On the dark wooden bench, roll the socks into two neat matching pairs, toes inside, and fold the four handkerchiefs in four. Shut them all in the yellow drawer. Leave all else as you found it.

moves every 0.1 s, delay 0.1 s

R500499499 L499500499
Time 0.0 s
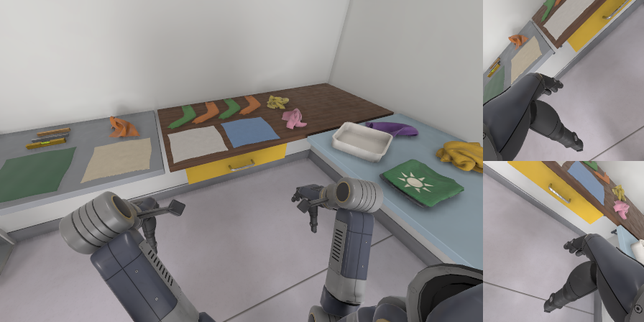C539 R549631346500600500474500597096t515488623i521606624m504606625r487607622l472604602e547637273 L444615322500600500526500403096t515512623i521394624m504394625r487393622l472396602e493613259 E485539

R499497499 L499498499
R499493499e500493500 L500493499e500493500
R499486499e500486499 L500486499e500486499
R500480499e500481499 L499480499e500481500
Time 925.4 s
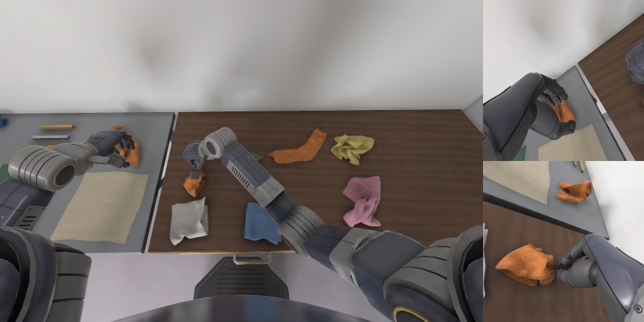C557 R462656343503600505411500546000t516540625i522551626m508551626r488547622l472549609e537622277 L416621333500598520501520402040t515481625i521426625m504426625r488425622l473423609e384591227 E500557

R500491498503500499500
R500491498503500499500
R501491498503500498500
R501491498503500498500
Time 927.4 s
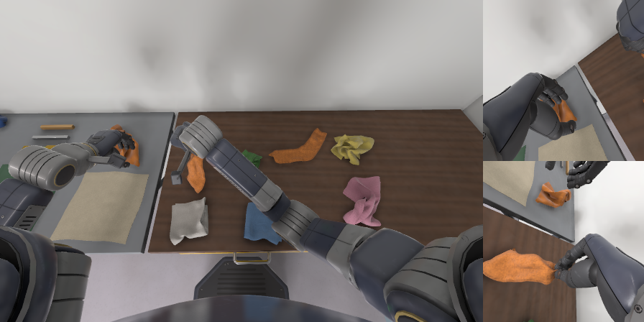C557 R464625342519592535413500549000t516540625i522552626m508551626r488547622l472549609e533619280 L416621333500598520501520402040t515481625i521426625m504426625r488425622l473423609e384591227 E500557

R504478499504502497500
R504478499504502497500
R505478500504503498500
R505478500504503498500
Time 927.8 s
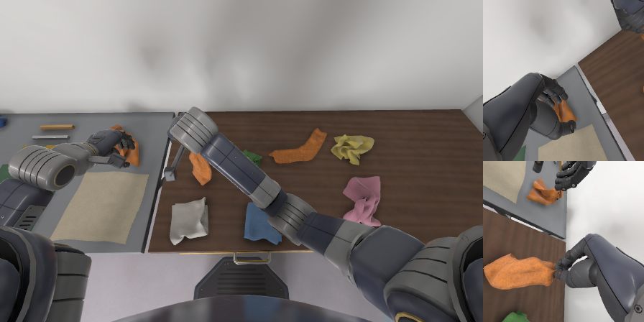C557 R465615343524589539415500552000t516540625i522552626m508551626r488547622l472549609e531616284 L416621333500598520501520402040t515481625i521426625m504426625r488425622l473423609e384591227 E500557

R506478500504502498500
R506479500504502498500
R507480500504502498500
R507481500503502499500
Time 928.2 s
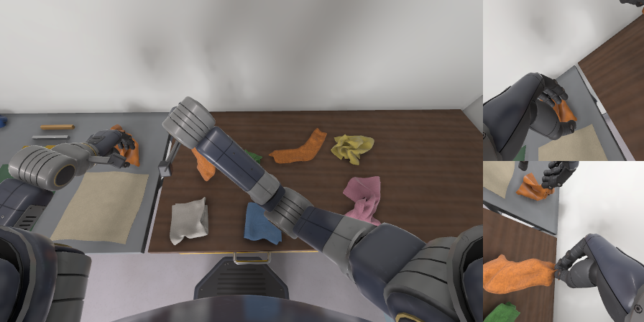C557 R468606343528585544416500555000t516540625i522552626m508551626r488547622l472549609e529613286 L416621333500598520501520402040t515481625i521426625m504426625r488425622l473423609e384591227 E500557

R508482501502502500500
R510482502502502501500
R511482502502502501500
R511484501501502501500
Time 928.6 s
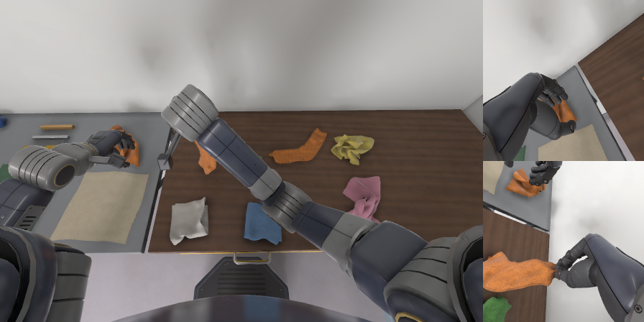C557 R472599345529584545418497557000t516541625i522552626m508551626r488547622l472549609e528610289 L416621333500598520501520402040t515481625i521426625m504426625r488425622l473423609e384591227 E500557

R511485501502501501500
R512486501502501501500
R512487501
R512488501501502501500
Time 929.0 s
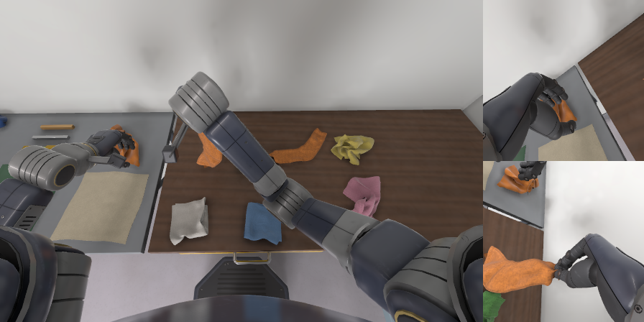C557 R476592345528584547419495558000t516540625i522552626m508551626r488547622l472549609e528609291 L416621333500598520501520402040t515481625i521426625m504426625r488425622l473423609e384591227 E500557

R511489502
R511489502502501500500
R511490501502501500500
R511491500501501501500
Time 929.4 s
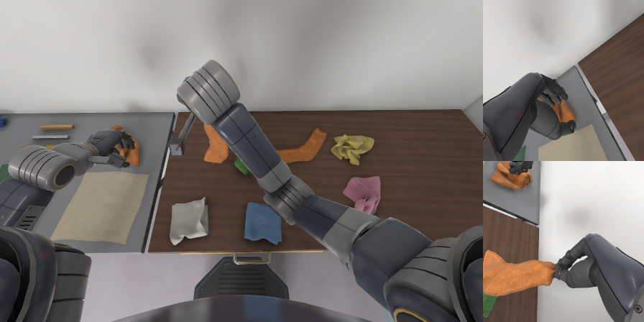C557 R481588347529583548420493560000t516541625i522552626m508551626r488547622l472549609e529608292 L416621333500598520501520402040t515481625i521426625m504426625r488425622l473423609e384591227 E500557

R510491500501501501500
R509492501
R509493501501501500500
R509493501
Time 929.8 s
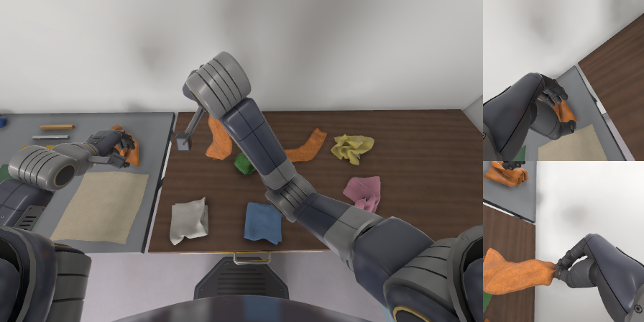C557 R484585347529583549421492561000t516541625i522552626m508551626r488547622l472549609e530607294 L416621333500598520501520402040t515481625i521426625m504426625r488425622l473423609e384591227 E500557

R508493501501501501500
R508494500
R508495500501501500500
R507495500501501500500
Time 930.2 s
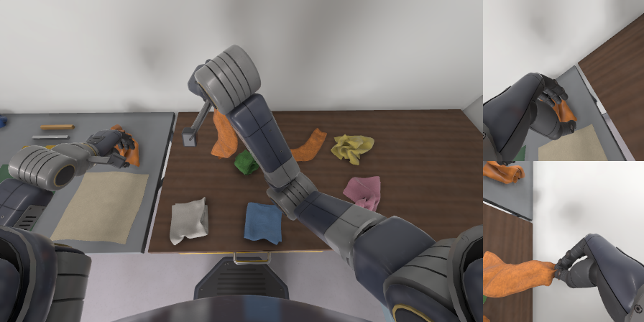C557 R487582348529582549422491561000t516541625i522552626m508551626r488547622l472549609e531606295 L416621333500598520501520402040t515481625i521426625m504426625r488425622l473423609e384591227 E500557

R505496500
hold
hold
hold
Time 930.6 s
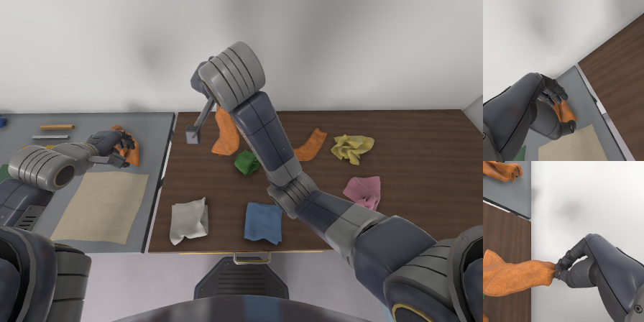C557 R488581348529582549422490562000t516541625i522552626m508551626r488547622l472549609e531606295 L416621333500598520501520402040t515481625i521426625m504426625r488425622l473423609e384591227 E500557

hold
hold
hold
hold
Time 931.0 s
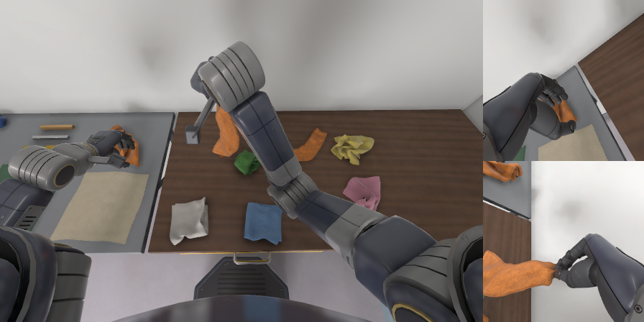C557 R488582348529582549422490562000t516541625i522552626m508551626r488547622l472549609e531606295 L416621333500598520501520402040t515481625i521426625m504426625r488425622l473423609e384591227 E500557

hold
hold
hold
hold
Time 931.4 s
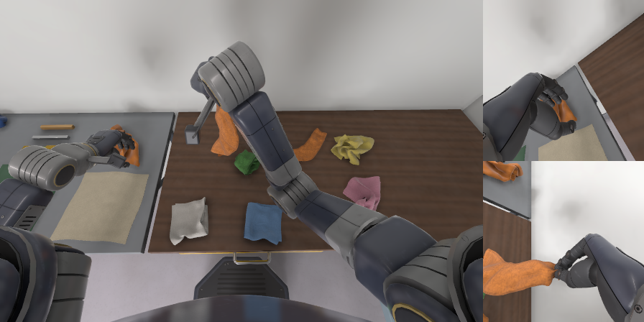C557 R488582348529582549422490562000t516541625i522552626m508551626r488547622l472549609e531606295 L416621333500598520501520402040t515481625i521426625m504426625r488425622l473423609e384591227 E500557

hold
hold
hold
hold
R506499500
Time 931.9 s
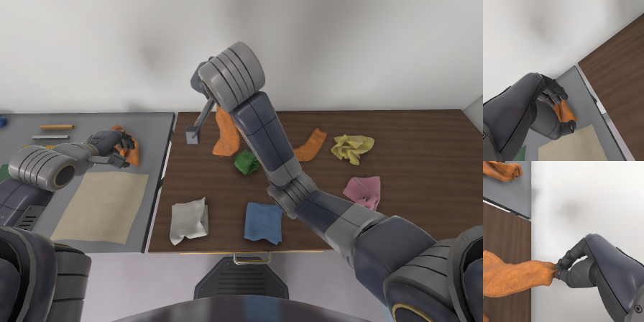C557 R488582348529582549422490562000t516541625i522552626m508551626r488547622l472549609e531606295 L416621333500598520501520402040t515481625i521426625m504426625r488425622l473423609e384591227 E500557

R511499501
R513500501
R513500501
R513499501500501500500
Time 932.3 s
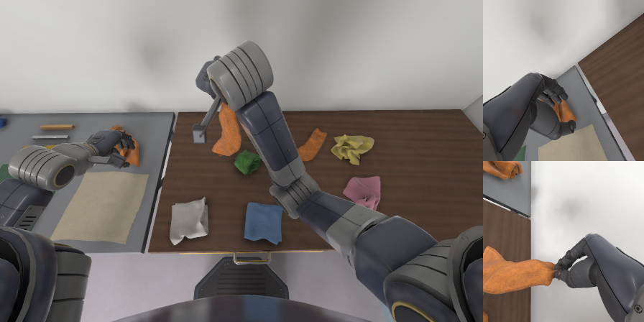C557 R492582349529582549422490562000t516541625i522552626m508551626r488547622l472549609e533607295 L416621333500598520501520402040t515481625i521426625m504426625r488425622l473423609e384591227 E500557

R512499501
R513499501
R514499501499501499500
R514500501
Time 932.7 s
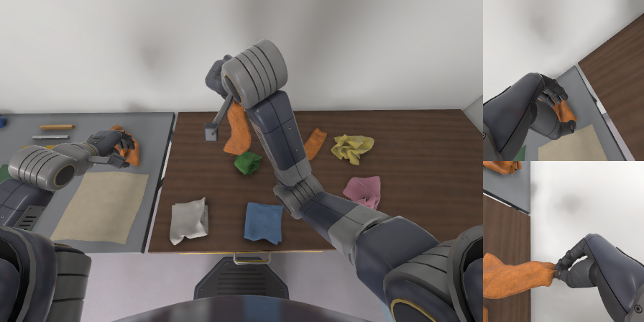C557 R498581350530582549423491563000t516541625i522552626m508551626r488547622l472549609e535608295 L416621333500598520501520402040t515481625i521426625m504426625r488425622l473423609e384591227 E500557

R515500501
R516499501
R516499502500501500500
R516500502500501499500
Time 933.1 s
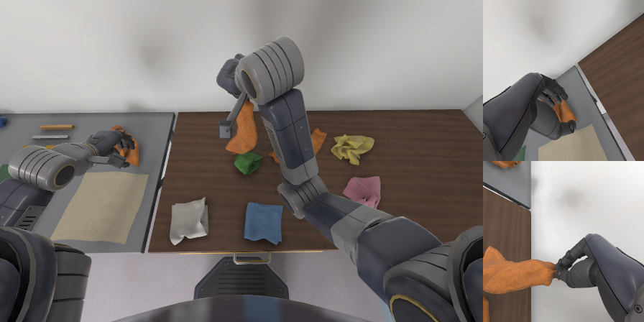C557 R504581351530582548423492563000t516541625i522552626m508551626r488547622l472549609e538608295 L416621333500598520501520402040t515481625i521426625m504426625r488425622l473423609e384591227 E500557

R516500501499501499500
R517499501
R518499502
R518499502500501499500
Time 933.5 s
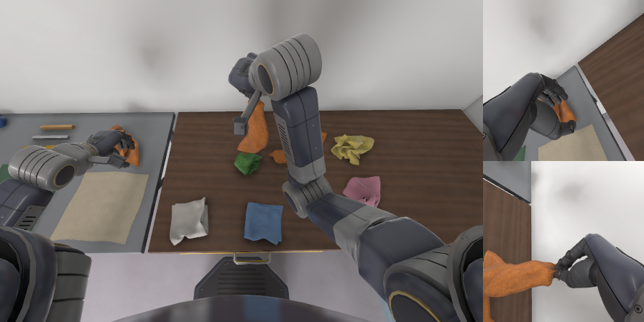C557 R511582352532582547424493564000t516541625i522552626m508551626r488547622l472549609e541609296 L416621333500598520501520402040t515481625i521426625m504426625r488425622l473423609e384591227 E500557

R518499501
R518499501500501499500
R519500501
R518501501499501500500
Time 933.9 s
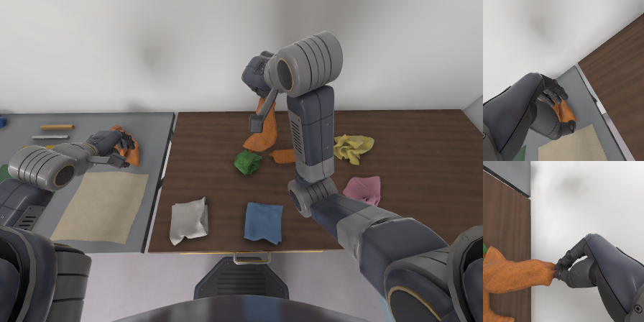C557 R518581353534582546424494565000t516541625i522552626m508551626r488547622l472549609e544609296 L416621333500598520501520402040t515481625i521426625m504426625r488425622l473423609e384591227 E500557

R518501501
R518502500500502500500
R518505500
R518507500
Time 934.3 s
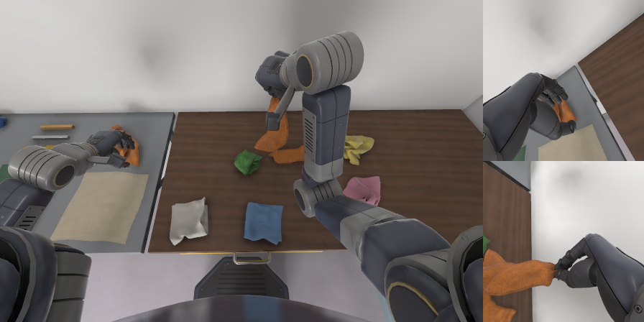C557 R526583354534583545426495567000t516541625i522552626m508551626r488547622l472549609e548611295 L416621333500598520501520402040t515481625i521426625m504426625r488425622l473423609e384591227 E500557

R518508500500501500500
R518509500500502500500
R517510500
R515511500500501500500
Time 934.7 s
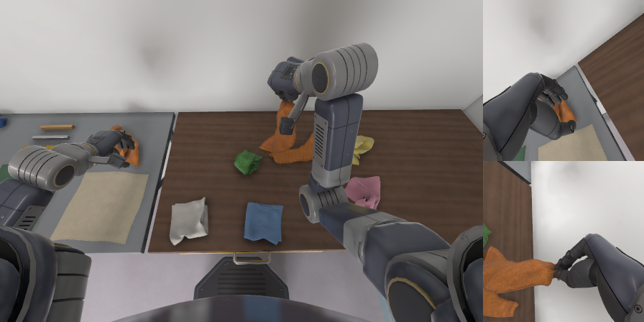C557 R533587354535583544427495568000t516541625i522552626m508551626r488547622l472549609e551614291 L416621333500598520501520402040t515481625i521426625m504426625r488425622l473423609e384591227 E500557

R515512500500502500500
R514511500
R513510500
R512509500
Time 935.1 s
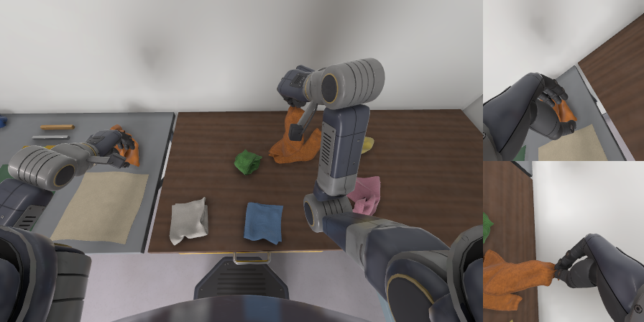C557 R539592355536583543428495569000t516541625i522552626m508551626r488547622l472549609e553618286 L416621333500598520501520402040t515481625i521426625m504426625r488425622l473423609e384591227 E500557

R511510500499500501500
R510511500
R510510500499500501500
R510510500
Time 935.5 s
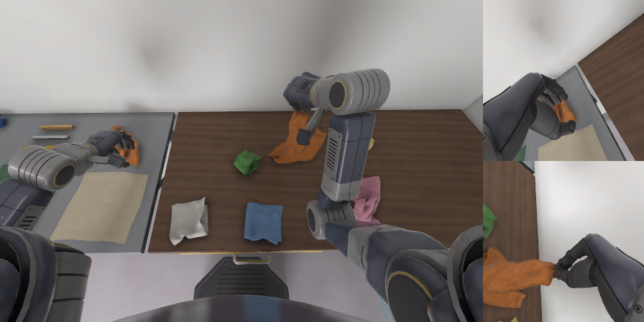C557 R544597355535583543428495569000t516541625i522552626m508551626r488547622l472549609e555620282 L416621333500598520501520402040t515481625i521426625m504426625r488425622l473423609e384591227 E500557

R509510500499500501500
R508511500
R508510501499500501500
R508509501
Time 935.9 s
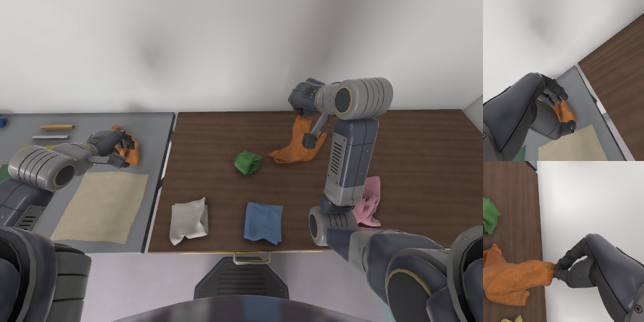C557 R547601355534585541428495569000t516541625i522552626m508551626r488547622l472549609e556622279 L416621333500598520501520402040t515481625i521426625m504426625r488425622l473423609e384591227 E500557

R509509500500500501500
R509509500499500501500
R509508500499500501500
R508508501499500502500
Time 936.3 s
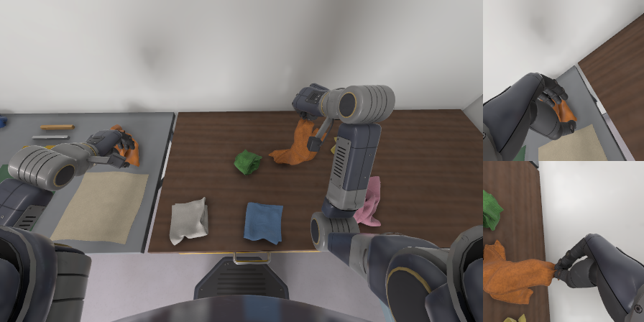C557 R551605356533586540428495569000t516541625i522552626m508551626r488547622l472549609e557624276 L416621333500598520501520402040t515481625i521426625m504426625r488425622l473423609e384591227 E500557

R508508501
R508507501499500501500
R507506501499499501500
R507506501499499501500
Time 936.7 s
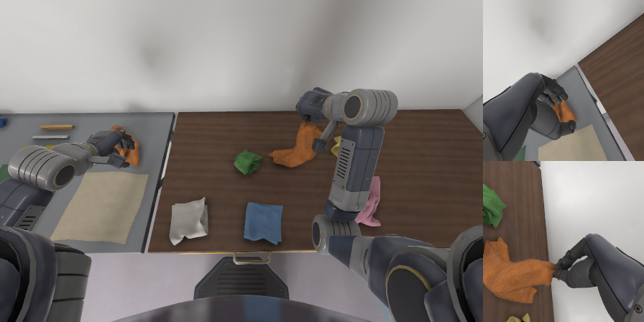C557 R554609357531587539428495569000t516541625i522552626m508551626r488547622l472549609e558624275 L416621333500598520501520402040t515481625i521426625m504426625r488425622l473423609e384591227 E500557

R507506501499500501500
R507506501499500501500
R506505500499500501500
R506505500
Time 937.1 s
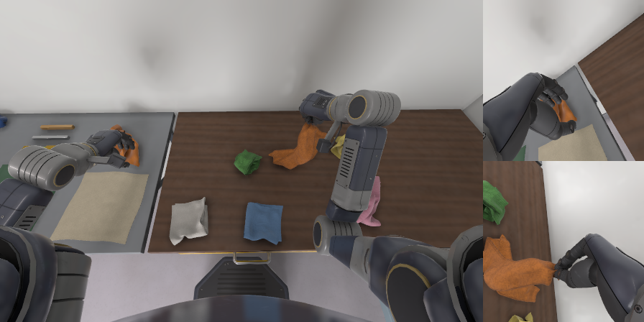C557 R556612358529588538427495569000t516541625i522552626m508551626r488547622l472549609e558625274 L416621333500598520501520402040t515481625i521426625m504426625r488425622l473423609e384591227 E500557

R506505501500500501500
R505504501499500501500
R505504501
R505504501
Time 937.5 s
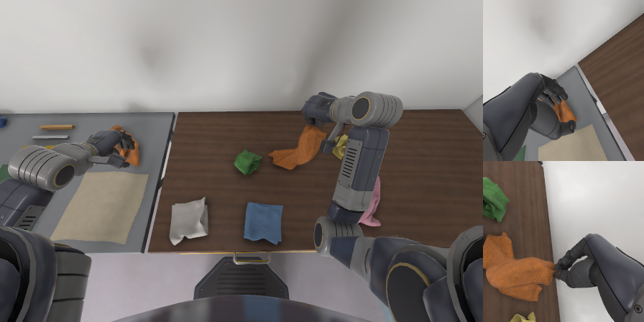C557 R558614358528589536427495569000t516541625i522552626m508551626r488547622l472549609e559625274 L416621333500598520501520402040t515481625i521426625m504426625r488425622l473423609e384591227 E500557

R505504500500499501500
R504503500499499501500
R504503500
R504503501
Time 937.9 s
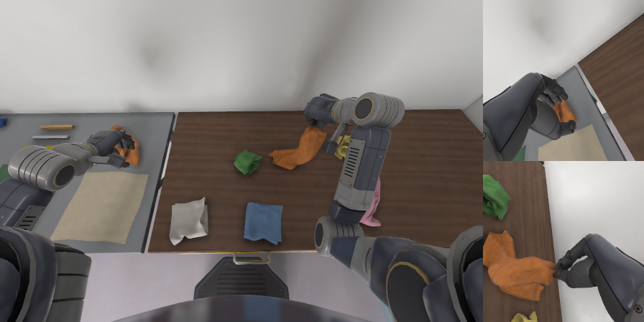C557 R560616359527589536427495568000t516541625i522552626m508551626r488547622l472549609e559625273 L416621333500598520501520402040t515481625i521426625m504426625r488425622l473423609e384591227 E500557

R504503501500500501500
R504502500
R504502500
hold
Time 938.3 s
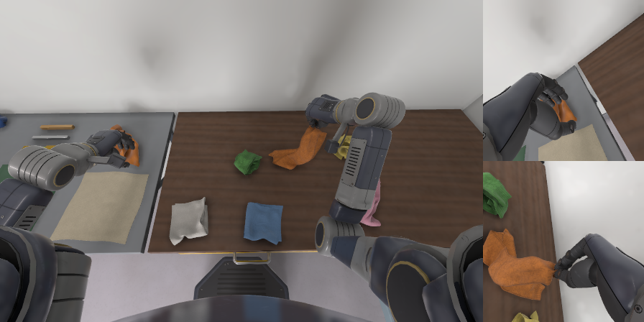C557 R561617360526590536427494568000t516541625i522552626m508551626r488547622l472549609e559625273 L416621333500598520501520402040t515481625i521426625m504426625r488425622l473423609e384591227 E500557

R502500499
hold
R501500499499500500500
hold
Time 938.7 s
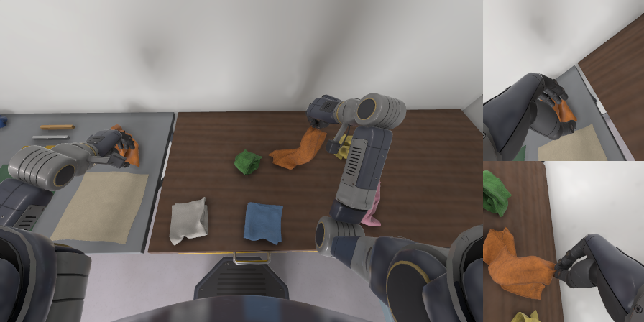C557 R562618360526590535427495568000t516541625i522552626m508551626r488547622l472549609e559625273 L416621333500598520501520402040t515481625i521426625m504426625r488425622l473423609e383591227 E500557

hold
R498497498501500500500
R497494498501501500500
R496493497501501499500
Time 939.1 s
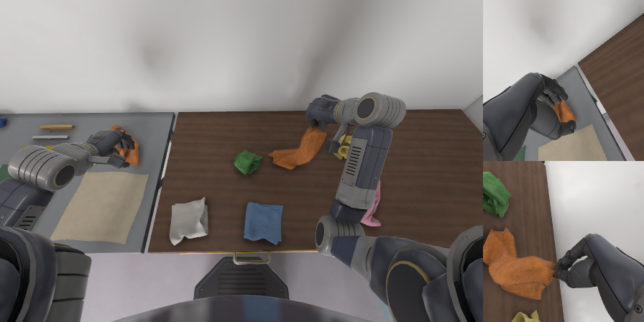C557 R561617359527590535427495568000t516541625i522552626m508551626r488547622l472549609e559625274 L416621333500598520501520402040t515481625i521426625m504426625r488425622l473423609e383591227 E500557

R495492497501501499500
R494491497501501499500
R493490497501501499500
R492490497501501499500
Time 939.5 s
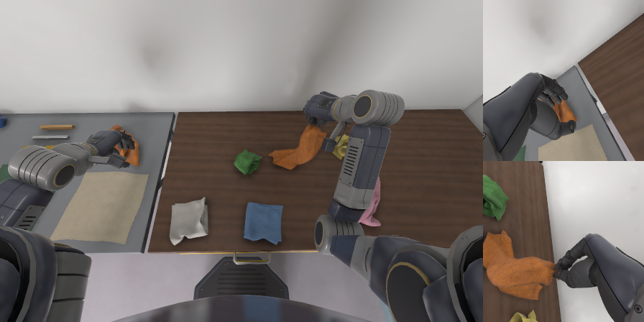C557 R558613359529589536428495569000t516541625i522552626m508551626r488547622l472549609e559624275 L416621333500598520501520402040t515481625i521426625m504426625r488425622l473423609e383591227 E500557

R491489497502502499500
R490487496502502499500
R489486496502502498500
R487485497502502498500
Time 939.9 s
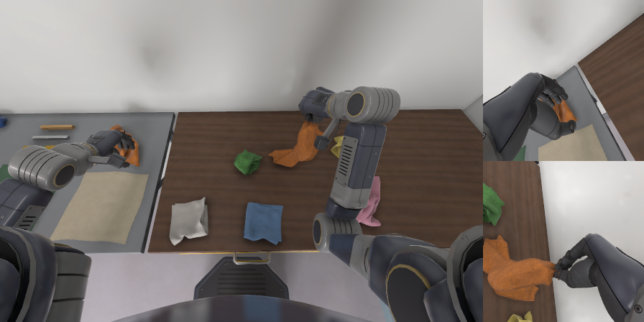C557 R554608358532587538430495571000t516541625i522552626m508551626r488547622l472549609e557624276 L416621333500598520501520402040t515481625i521426625m504426625r488425622l473423609e383591227 E500557

R486485497502502498500
R487485498502502498500
R486485498502502499500
R486485498501503499500
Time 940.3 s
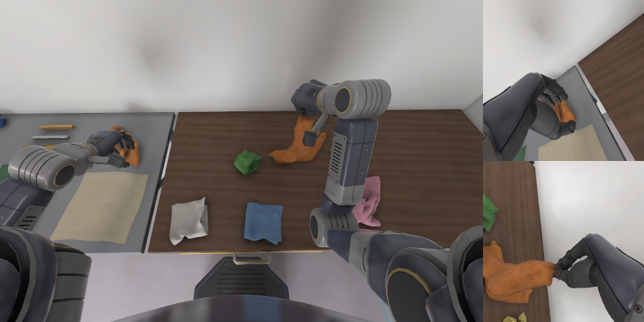C557 R548601357535585539432494573000t516541625i522552626m508551626r488547622l472549609e556622280 L416621333500598520501520402040t515481625i521426625m504426625r488425622l473423609e384591227 E500557

R485486499501503499500
R486487499501503499500
R487488499501503499500
R487489499501502499500
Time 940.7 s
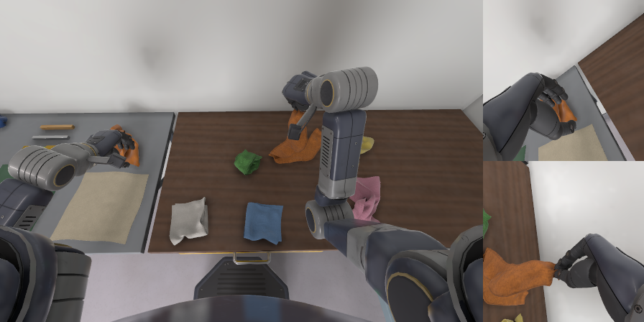C557 R541595357538584539435495576000t516541625i522552626m508551626r488547622l472549609e553619285 L416621333500598520501520402040t515481625i521426625m504426625r488425622l473423609e384591227 E500557

R489490499501502499500
R490491499501502499500
R491492499501502500500
R493493498501502500500
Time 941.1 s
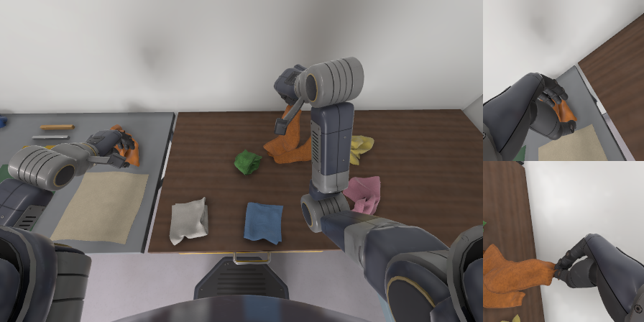C557 R536591357541583538437494578000t516541625i522551626m508551626r488547622l472549609e551616289 L416621333500598520501520402040t515481625i521426625m504426625r488425622l473423609e384591227 E500557

R494494498
R494494499500501499500
R495495499
R498497499500501500500
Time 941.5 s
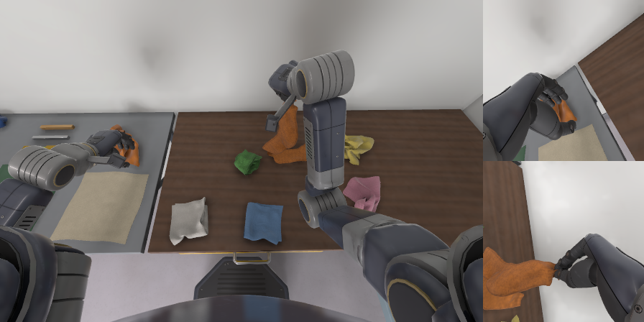C557 R533589357542582538439495579000t516541625i522551626m508551626r488547622l472549609e549614291 L416621333500598520501520402040t515481625i521426625m504426625r488425622l473423609e384591227 E500557

hold
hold
hold
hold
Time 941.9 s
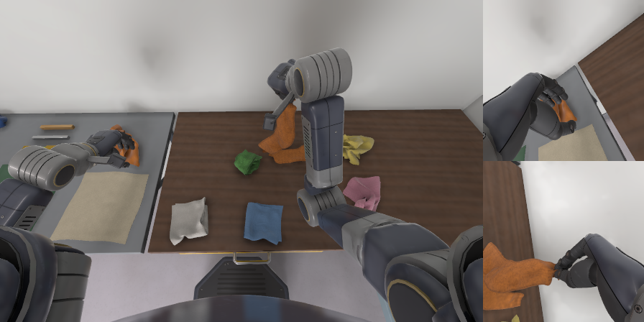C557 R533589357542582538439495579000t516541625i522551626m508551626r488547622l472549609e549614291 L416621333500598520501520402040t515481625i521426625m504426625r488425622l473423609e384591227 E500557

hold
hold
hold
hold
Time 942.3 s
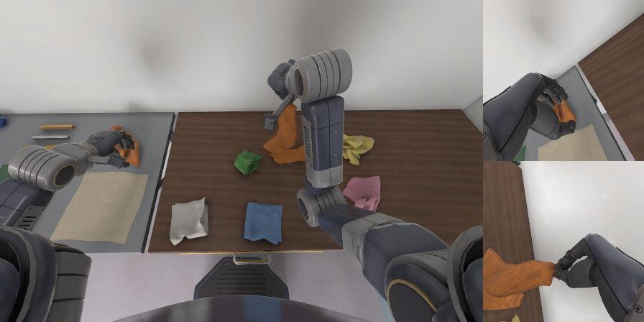C557 R533589357542582538439495579000t516541625i522551626m508551626r488547622l472549609e549614291 L416621333500598520501520402040t515481625i521426625m504426625r488425622l473423609e384591227 E500557

hold
hold
hold
hold
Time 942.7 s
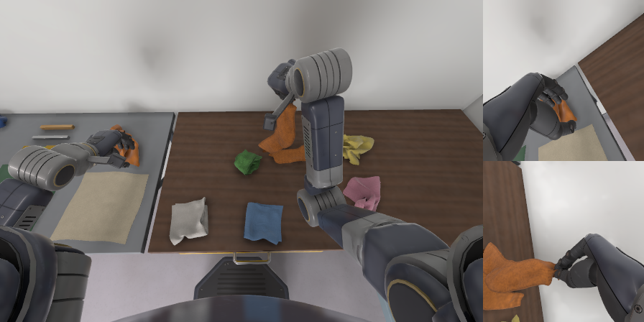C557 R533589357542582538439495579000t516541625i522551626m508551626r488547622l472549609e549614291 L416621333500598520501520402040t515481625i521426625m504426625r488425622l473423609e384591227 E500557

hold
hold
hold
hold
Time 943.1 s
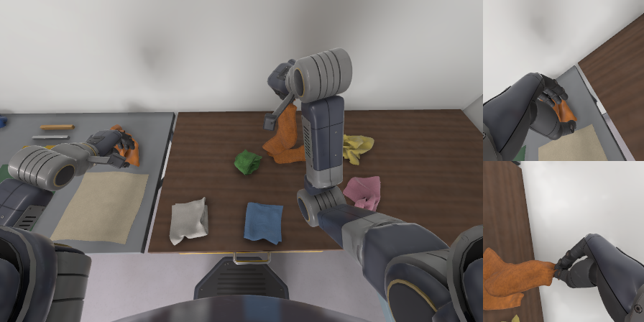C557 R533589357542582538439495579000t516541625i522551626m508551626r488547622l472549609e549614291 L416621333500598520501520402040t515481625i521426625m504426625r488425622l473423609e384591227 E500557

hold
hold
hold
hold
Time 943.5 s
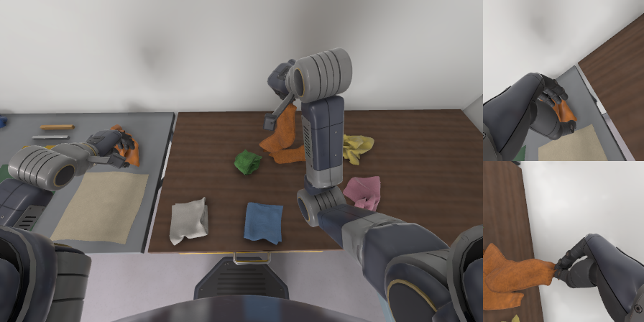C557 R533589357542582538439495579000t516541625i522551626m508551626r488547622l472549609e549614291 L416621333500598520501520402040t515481625i521426625m504426625r488425622l473423609e384591227 E500557

hold
hold
hold
hold
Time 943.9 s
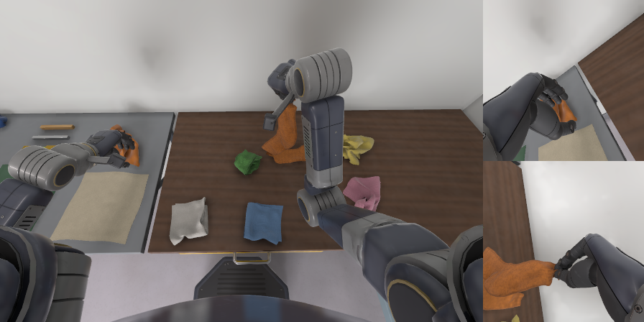C557 R533589357542582538439495579000t516541625i522551626m508551626r488547622l472549609e549614291 L416621333500598520501520402040t515481625i521426625m504426625r488425622l473423609e384591227 E500557

hold
hold
hold
R501502499
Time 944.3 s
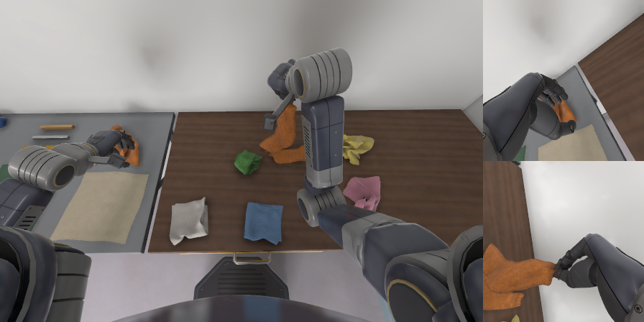C557 R533589357542582538439495579000t516541625i522552626m508551626r488547622l472549609e549614291 L416621333500598520501520402040t515481625i521426625m504426625r488425622l473423609e384591227 E500557

R501504500
R502505500
R503505500
R503506500
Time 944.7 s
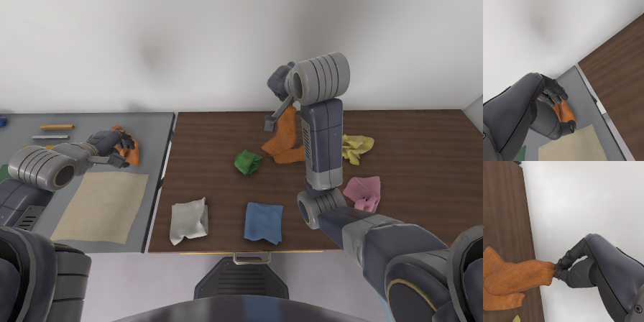C557 R533591358542582538439495579000t516541625i522551626m508551626r488547622l472549609e549615290 L416621333500598520501520402040t515481625i521426625m504426625r488425622l473423609e384591227 E500557

R503506500
R503506501
R504506501
R504507500
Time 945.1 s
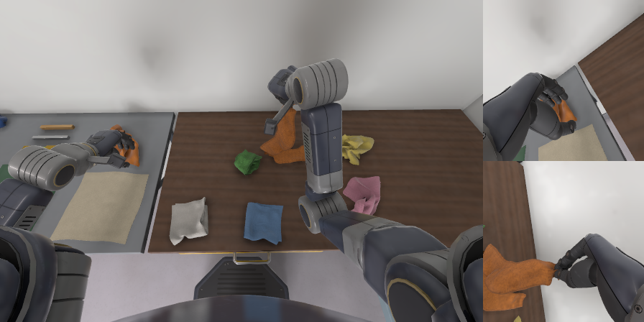C557 R534594358542582538439495579000t516541625i522552626m508551626r488547622l472549609e550617287 L416621333500598520501520402040t515481625i521426625m504426625r488425622l473423609e384591227 E500557

R504508500
R505507501
R506507501
R506507501
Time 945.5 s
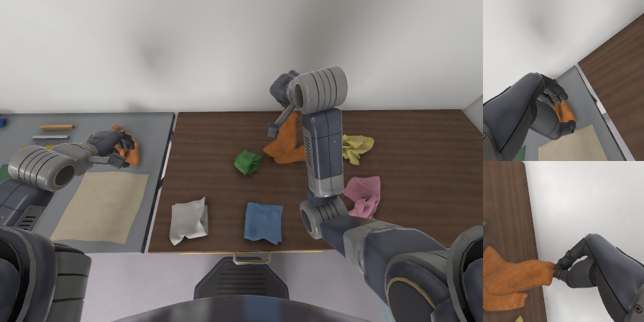C557 R536598359542583538439495579000t516541625i522552626m508551626r488547622l472549609e551619285 L416621333500598520501520402040t515481625i521426625m504426625r488425622l473423609e384591227 E500557

R507507501
R508506501
R509506501
R510505501
